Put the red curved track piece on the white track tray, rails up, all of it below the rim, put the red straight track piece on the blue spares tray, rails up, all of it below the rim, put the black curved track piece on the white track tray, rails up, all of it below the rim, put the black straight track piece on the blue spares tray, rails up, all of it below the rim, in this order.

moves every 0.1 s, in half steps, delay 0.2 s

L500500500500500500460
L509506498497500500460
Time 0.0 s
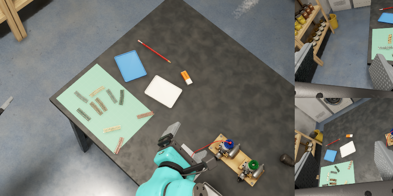C567 R543707309544540581571540442094 L405740356541529587575544450094

L524516494494500500460
L546528489490500498460
L566540484486500496461
L579550481485500498500
L586554480482500497500
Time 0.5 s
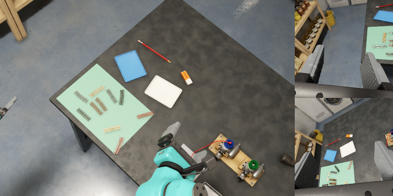C567 R543707309544540581571540442094 L415745353541534584575539447052

L591556479482498497500
L591556479485496498500
L591558479485494498500
L589558480485494498500
L591556479486492496500
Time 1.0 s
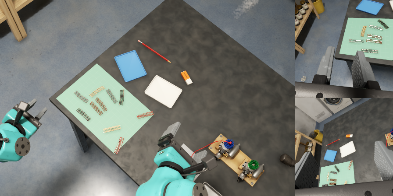C567 R543707309544540581571540442094 L439761347539546579578529444031

L589554477488492495500
L588556479488490495500
L588556479486488493500
L589556477488488492500
L588556479488488492500
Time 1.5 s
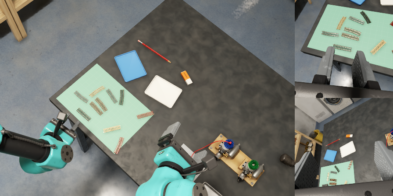C567 R543707309544540581571540442094 L464776340534555576584519449031

L588556479489486491500
L588554479489484491500
L583550480491486490500
L578548482491486490500
L562538483492488491500
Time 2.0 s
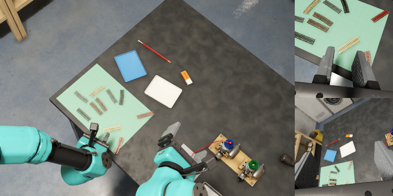C567 R543707309544540581571540442094 L488791334529560575591506460031

L543526489495492494500
L524514494497496497500
L509506498
L501500499
hold
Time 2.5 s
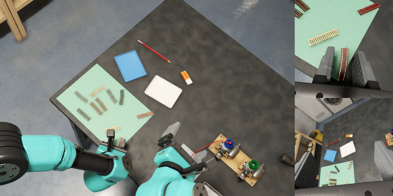C567 R543707309544540581571540442094 L498798331526562574594500466031

L500500500500500500495
L503506503
L509514508501502499500
L509520508
L508522506
L504520504499500499500
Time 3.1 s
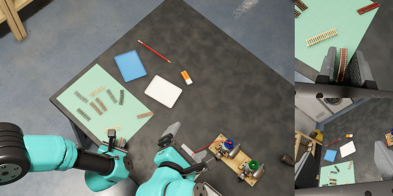C567 R543707309544540581571540442094 L500800332527561574594500465026

L501516501
L500510500
L500506500
L500504500
hold
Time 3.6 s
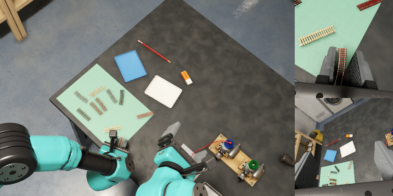C567 R543707309544540581571540442094 L500804333528561574594499465026

hold
L500500500500500500473
hold
hold
hold
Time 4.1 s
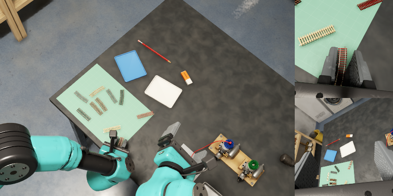C567 R543707309544540581571540442094 L500804333528561574594500465015

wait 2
L501492501
L504482504501500499500
L516472518
L530468534500498503500
L545470554498498507500
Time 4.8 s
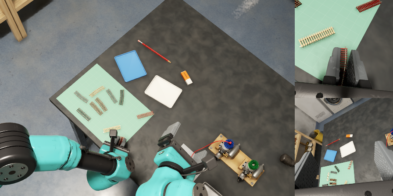C567 R543707309544540581571540442094 L501802334528561574594499465014

L558478566495500510500
L564486572493500507500
L565492573491502505500
L565496573493506504500
L565500573494510502500
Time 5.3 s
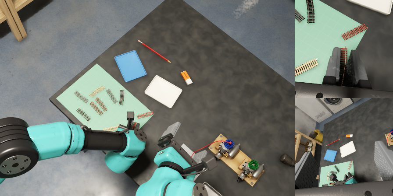C567 R543707309544540581571540442094 L516795350523565572594504467014

L565504573496512501500
L566506575496512498500
L569508575499514496500
L568510574502516493500
L562514568506516492500
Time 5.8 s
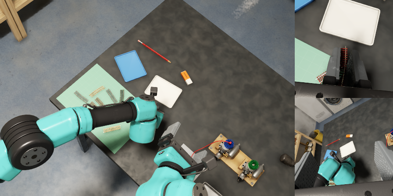C567 R543707309544540581571540442094 L534795370528570566591504458014

L553516557508514491500
L537516539508510491500
L521514524507506493500
L509506510504504496500
hold
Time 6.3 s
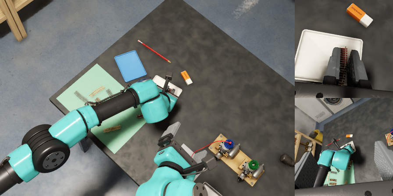C567 R543707309544540581571540442094 L548798384540564565585500448014

hold
L501502499
hold
hold
L500504503
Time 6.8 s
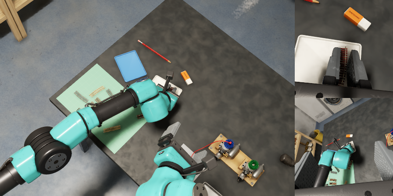C567 R543707309544540581571540442094 L549799385541563566585500447014

L500508506503498500500
L500514506
L501514501
L500510500
L500506500
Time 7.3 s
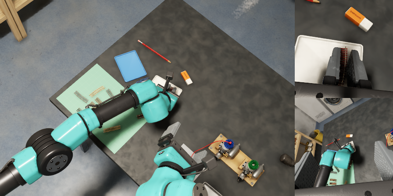C567 R543707309544540581571540442094 L549801386541562567585501447014

L500506500
L500506500500498500510
L500502500500498500508
hold
hold
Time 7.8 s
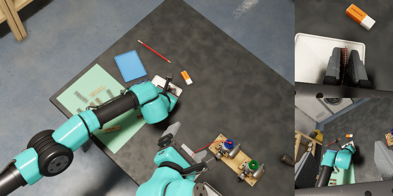C567 R543707309544540581571540442094 L549803386540562567585501448020

hold
hold
L500492500500502500509
L497482497499504501500
L493474493500508503500
L487472485502514506500
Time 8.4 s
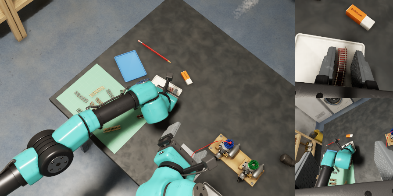C567 R543707309544540581571540442094 L548801386541563566585501447031

L479474476505522506500
L472478469505528503500
L465484464506532500500
L461488459504534499500
L459494456502534496500
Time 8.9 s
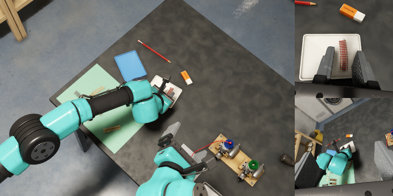C567 R543707309544540581571540442094 L542794379553560560571507430031

L459498456500534494500
L460502458499534493500
L459504459499534493500
L467506468499526493500
L479506479498516494500
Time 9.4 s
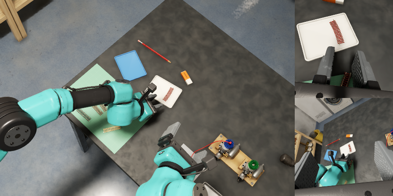C567 R543707309544540581571540442094 L531794368572556540546505411031

L487506485497512497500
L488504489499512499500
L487506488496510498500
L488506487496510498500
L489508488497512497500
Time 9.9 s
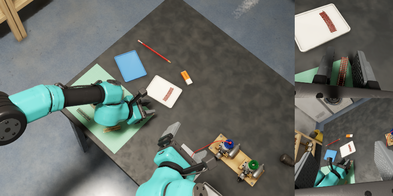C567 R543707309544540581571540442094 L527795363579554530535502406031

L492508491
hold
hold
hold
L501510501500502500495
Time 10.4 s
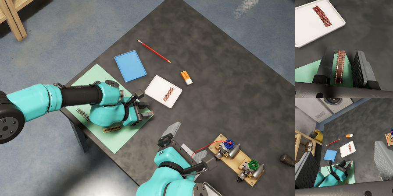C567 R543707309544540581571540442094 L525796362581554525530500404031

L505520503
L505526503499500501500
L504526502
L501522501
L500516500
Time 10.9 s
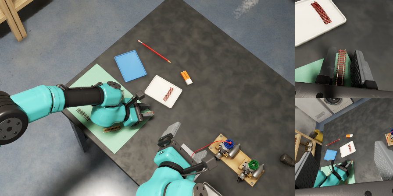C567 R543707309544540581571540442094 L526801362581554524529500404026

L500508500
hold
hold
hold
L500502500500500500473
hold
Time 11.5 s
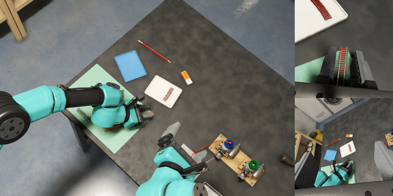C567 R543707309544540581571540442094 L526803362581554524529500404026

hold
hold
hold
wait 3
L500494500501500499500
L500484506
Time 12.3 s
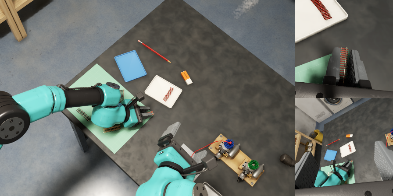C567 R543707309544540581571540442094 L526803362581554524529500404014

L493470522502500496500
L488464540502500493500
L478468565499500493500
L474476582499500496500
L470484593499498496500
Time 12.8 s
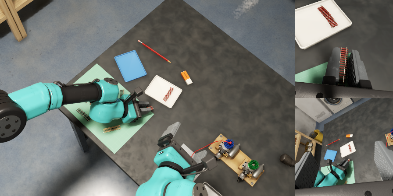C567 R543707309544540581571540442094 L524797368583551525529500404015

L473492593
L471496595499498501500
L473500593498496504500
L473504593500492506500
L473510593500492506500
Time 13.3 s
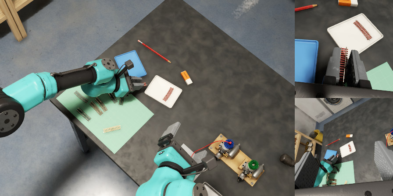C567 R543707309544540581571540442094 L516794394583550524529497404014

L475510586501490507500
L478514575501490507500
L485514556501490507500
L489516536501492504500
L496508517501496501500
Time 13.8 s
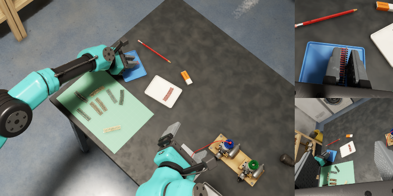C567 R543707309544540581571540442094 L510797417578555530537499407014

L500504506
hold
hold
L500500500
hold
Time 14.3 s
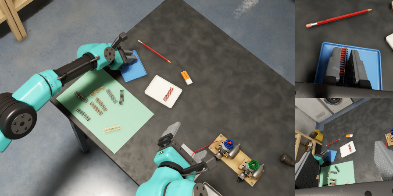C567 R543707309544540581571540442094 L509798420576556532539500408014

L499504501
L499508501
L496512501
L496514501500498500500
L499514501
L500512500
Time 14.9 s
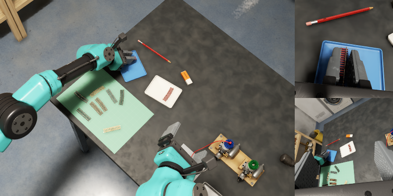C567 R543707309544540581571540442094 L508800421576556533540500408014

L499508501
L499504501
L500502500500500500510
L500502500500500500508
hold
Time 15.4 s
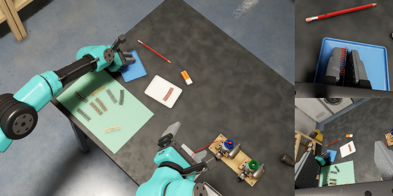C567 R543707309544540581571540442094 L508802421576556533540500408019

L500500500
hold
hold
L500490497501500499509
L499480496500500497500
L499472490498494494500
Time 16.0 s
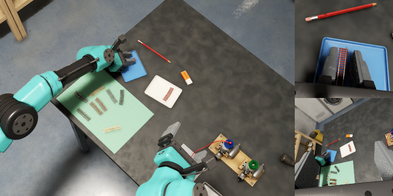C567 R543707309544540581571540442094 L508802420576556533540500408026

L497474481496488493500
L495472470495478488500
L492480461494472487500
L492484454496468490500
L490490455495466494500
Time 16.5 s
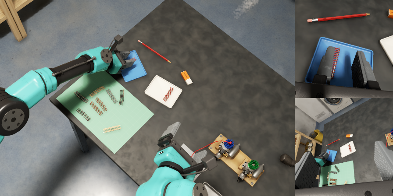C567 R543707309544540581571540442094 L507795414575550543553493416031

L491492457495466497500
L493494456497466497500
L492498454499466501500
L492500454498466504500
L491502457497466505500
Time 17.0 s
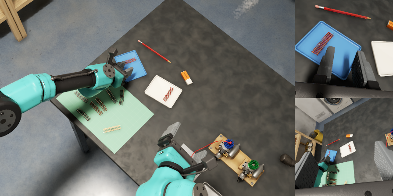C567 R543707309544540581571540442094 L505793402559550563577488437031

L494502457497466505500
L494502460498466507500
L494504460497466508500
L495506461495466510500
L497508463496466511500
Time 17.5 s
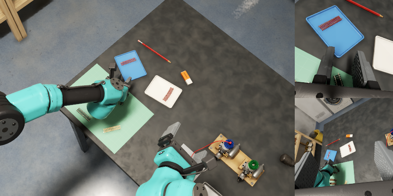C567 R543707309544540581571540442094 L502793391533554577594491466031

L496510466495470510500
L496512471495474510500
L497508481497480505500
L499508487498486504500
L499504496
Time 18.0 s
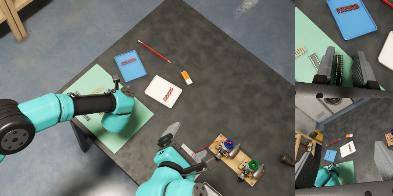C567 R543707309544540581571540442094 L501796382508559580600498491031

L500502500499498501500
hold
L500500500
L500502500500500500495
L498508504
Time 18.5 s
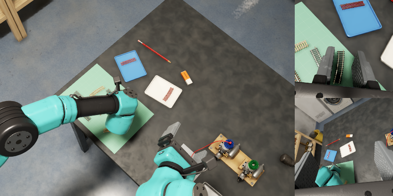C567 R543707309544540581571540442094 L501796382504560580600500495031

L499518508
L499524508
L501528504
L501520501
L500514500
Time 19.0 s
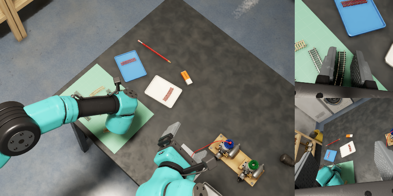C567 R543707309544540581571540442094 L501801383504560580600500495026

L500508500
L500506500
hold
L500502500500500500473
hold
